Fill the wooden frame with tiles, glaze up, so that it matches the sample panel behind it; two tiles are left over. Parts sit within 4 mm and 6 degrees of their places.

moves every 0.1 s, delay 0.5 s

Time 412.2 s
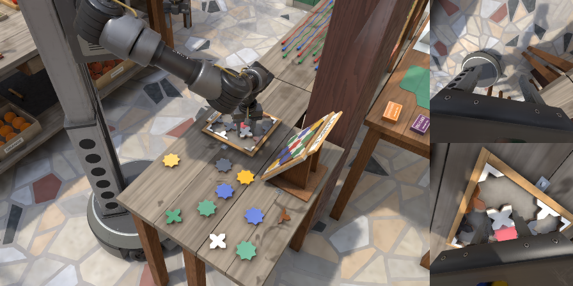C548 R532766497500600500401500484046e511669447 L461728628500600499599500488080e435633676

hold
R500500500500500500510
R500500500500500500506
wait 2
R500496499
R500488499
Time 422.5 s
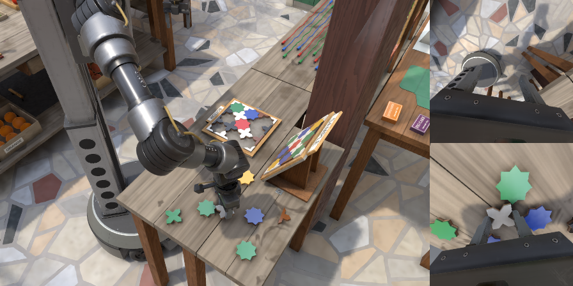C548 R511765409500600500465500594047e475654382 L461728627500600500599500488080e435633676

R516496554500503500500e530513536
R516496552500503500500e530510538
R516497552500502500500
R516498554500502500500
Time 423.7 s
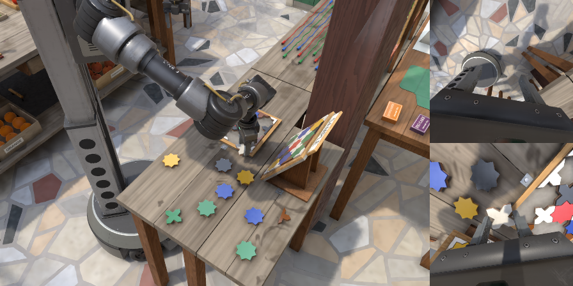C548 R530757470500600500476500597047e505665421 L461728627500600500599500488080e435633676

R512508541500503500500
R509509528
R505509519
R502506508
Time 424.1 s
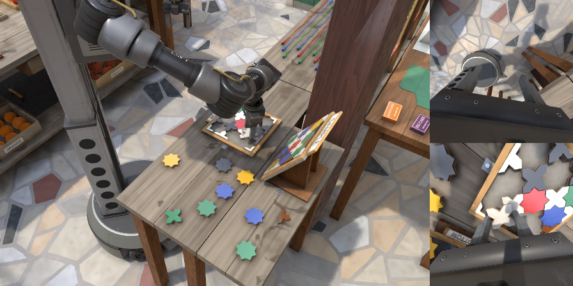C548 R537758492500600500479500598047e512666442 L461728628500600500599500488080e435633676

R501503502
hold
hold
hold
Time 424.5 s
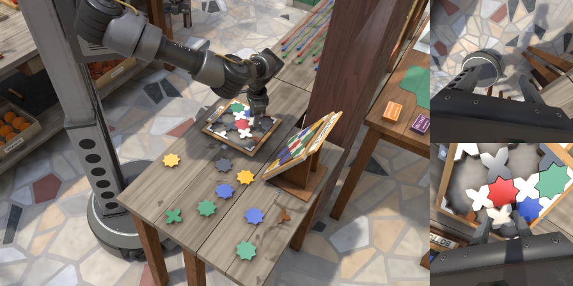C548 R542761509499600500483500599047e513668462 L461728628500600499599500488080e435633676

R500501500
R500502500500501500500
R501504500
R501504500
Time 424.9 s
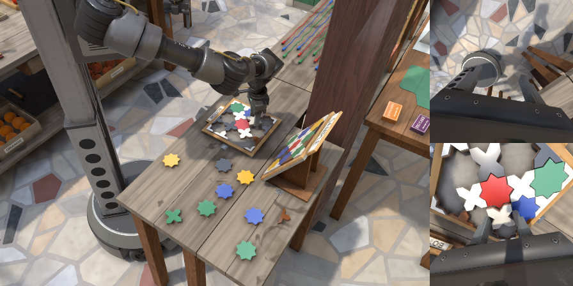C548 R543763511500600500483500599047e512668465 L461728627500600500599500488080e435633676

R500504500
R500504500
R500503500
R500502500
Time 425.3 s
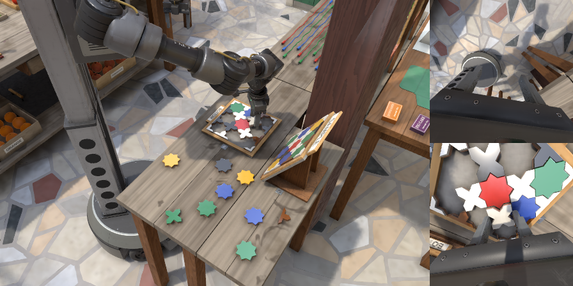C548 R543763511500600500484500599047e512668465 L461728628500600499599500488080e435633676

R500501500
hold
hold
R500500500500500500510
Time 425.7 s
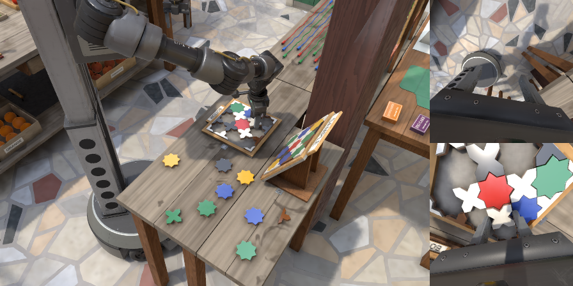C548 R543765511500600500484500599047e512669467 L461728628500600499599500489080e435633676

R500500500500500500507
hold
hold
R500499500
R500492500
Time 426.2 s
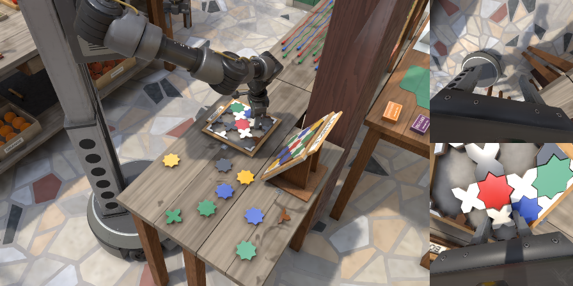C548 R543766511500600500484500599047e511669467 L461728628500600499599500488080e435633676

R498485498
R488483490500498499500e505494474
R477486479500496500491
R466490469501493500500
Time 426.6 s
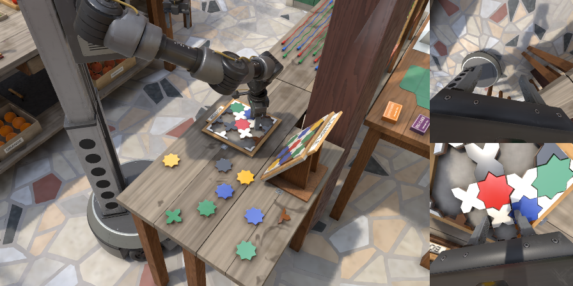C548 R543766511500600500484500599054e511669467 L461728628500600499599500488080e435633676

R461493463501490500500e495500445
R459495458501489500500e495494444
R460496457501489500500e492493446
R462497455501489500500
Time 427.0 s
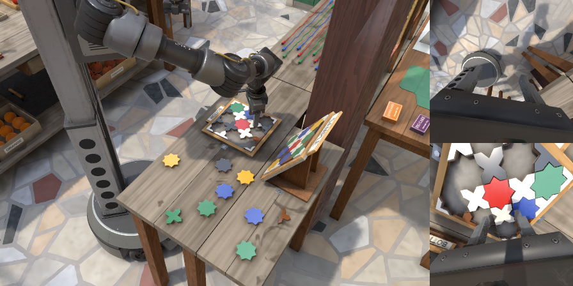C548 R540760509501600500482500598054e513668462 L461728628500600499599500488080e435633676

R464497454501488500500
R468498451501488500500
R472498449501489500500
R477499447501489500500
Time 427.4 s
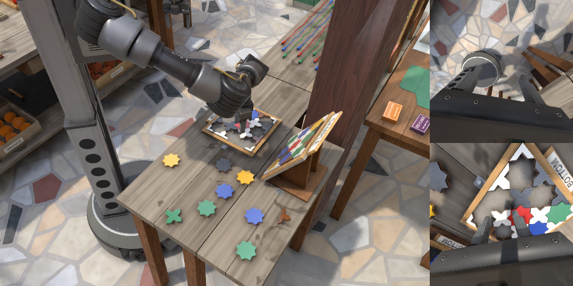C548 R524757494502600501469499595045e511667441 L461728627500600499599500489080e435633676

R484499445501489500500
R493500444501489500500
R503500443501489499500
R513501444501489499500
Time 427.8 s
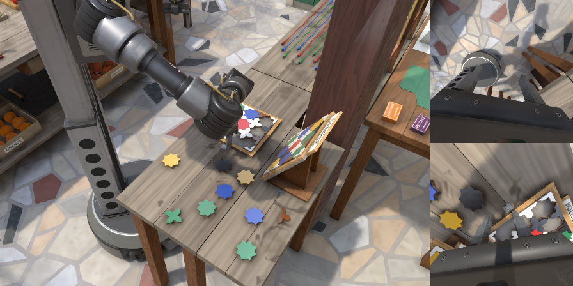C548 R510756475502600503454498589045e504665419 L461728628500600499599500489080e435633676

R522501447501489499500
R531501451501489499500
R537502456501489499500
R542502460500489499500
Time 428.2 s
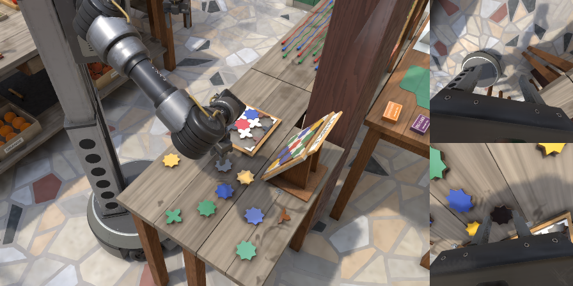C548 R505756452502600505440497580045e492660398 L461728627500600499599500488080e435633676

R545503463500489499500
R548504467500488499500
R550504470501488498500
R551505474501489498500e527503526
